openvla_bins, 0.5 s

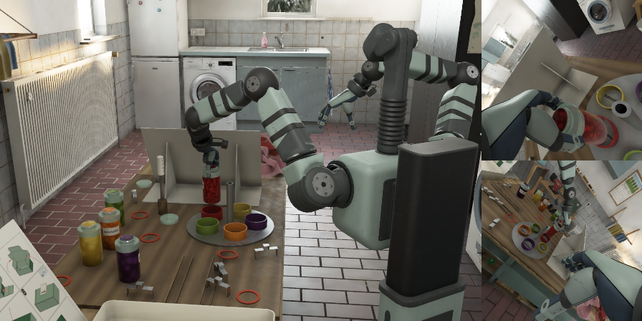R 299 -107 1568, 0 95 31, -97 -7 22, 81, tips 13 -10 103, 18 89 104, 3 90 105, -11 90 102. L -94 36 1618, -1 95 31, -23 30 -93, 52, tips 14 -4 105, 20 -68 105, 5 -69 105, -8 -35 47. Base. Camera 720, 0 -95 -31

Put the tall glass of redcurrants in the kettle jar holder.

128 128 128 128 128 128 255 128 128 128 128 128 128 128 128 128 128 128 128 130 135 134 128 128 128 119 127 128 128 128 128 128 128 128 128 128 127 128 128 128 128
